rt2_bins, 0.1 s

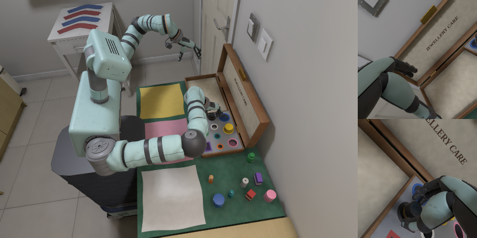R 574 41 50, 0 2 -100, 100 0 0, 37, tips 12 14 104, 18 64 105, 3 63 105. L 494 249 262, 0 0 -100, -100 0 0, 81, tips 13 10 103, 18 -89 104, 3 -90 105. Base. Camera 374 -582 883, 3 60 -80, 99 -13 -7

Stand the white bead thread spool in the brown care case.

0 128 128 134 128 128 128 138 128 128 128 128 128 128 128 128 128 128 128 128 128 128 128 0 128 128 128 128 128 128 128 128 128 128 128 128
